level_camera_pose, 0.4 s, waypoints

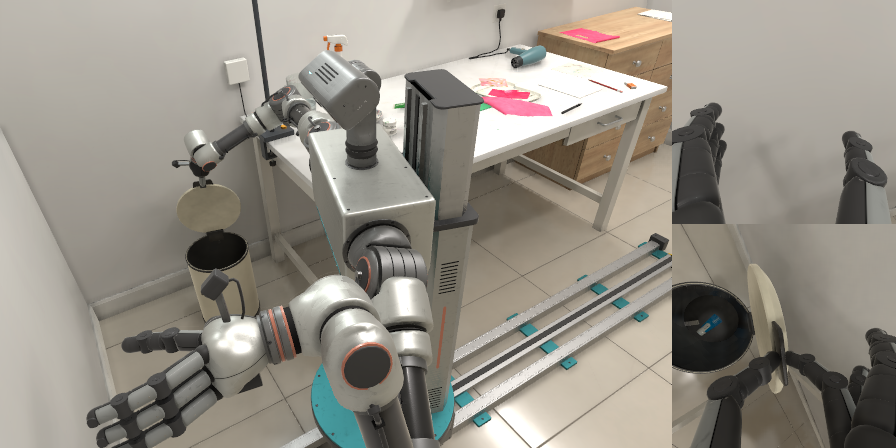R -551 919 1581, -21 88 43, -20 -47 86, 1, tips 0 -13 145, 23 89 139, 0 6 146, -23 86 142. L -237 418 310, -95 7 -30, -27 27 93, 126, tips 0 76 145, 23 -74 147, 0 -74 147, -23 -74 147. Base. Camera 1535, -3 59 81, 100 5 0
R362730645479588543480453586001t500500500i500500500m500500500r500500500 L441604328405507470473527593126t500500500i500500500m500500500r500500500 B500500500

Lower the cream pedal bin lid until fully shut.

R368737623489579560479439576000t500508497i500491505m500487494r500503498
